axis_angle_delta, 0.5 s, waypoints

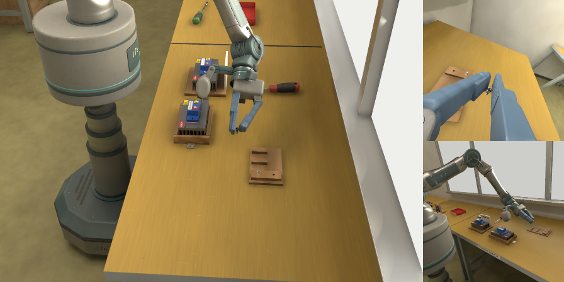R 544 -470 896, -8 -87 -49, -99 4 10, 8. Base. Camera 580 -1503 1666, -8 78 -62, 100 9 -1

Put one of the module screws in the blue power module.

position: -10.9 7.9 0.6; rotation: 0.61 -0.51 -0.60 3.8; gripper: 0.7
base: 0.0 0.0 0.0
